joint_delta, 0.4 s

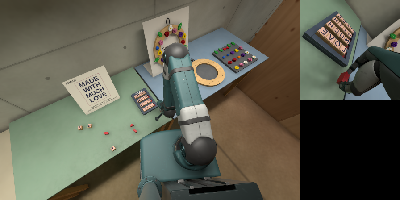R joints -6 66 134 -57 -13, 413 45 45, 4 -13 -99, 96 29 0, 13, tips 15 26 124, 15 64 125, 7 43 70. Torso joints 831. Base. Camera 5 167 945, 48 -4 -87, -8 -100 0

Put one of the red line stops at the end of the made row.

R457450402615488487t501513497i502487496m500500496 B500500500
